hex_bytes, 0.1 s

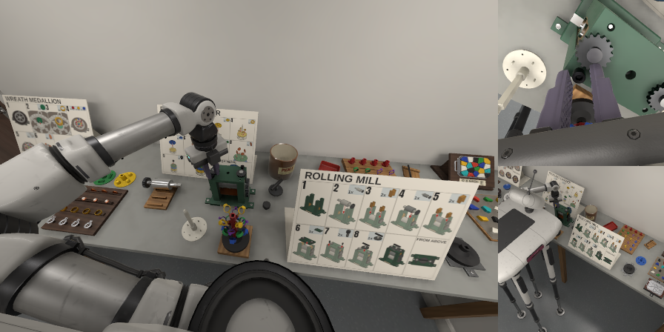R -121 410 368, 0 100 0, 77 0 63, 19. Base. Head 9 46. Camera 1458, 0 72 70, 100 0 0

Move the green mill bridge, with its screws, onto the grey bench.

7FA8087A68027FF7C1C4D800800800800800
